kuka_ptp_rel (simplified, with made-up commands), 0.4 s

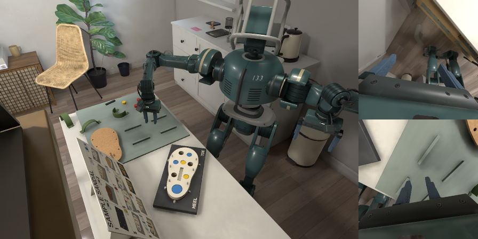R joints 60 84 -61 120 87 -90 12, 356 -376 105, 1 1 -100, 40 -92 0, 36. L joints 105 90 -72 135 114 -112 49, 258 343 252, 0 0 -100, 0 -100 0, 110. Torso joints 352. Base. Camera 1044 278 876, -64 -44 -63, -55 83 -2

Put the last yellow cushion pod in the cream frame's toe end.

R: PTP_REL {A1 -1.99, A2 14.38, A3 -4.20, A4 -5.51, A5 4.62, A6 8.83, A7 -18.22}
L: PTP_REL {A1 -0.04, A2 0.02, A3 -0.03, A4 0.06, A5 -0.05, A6 0.06, A7 0.01}
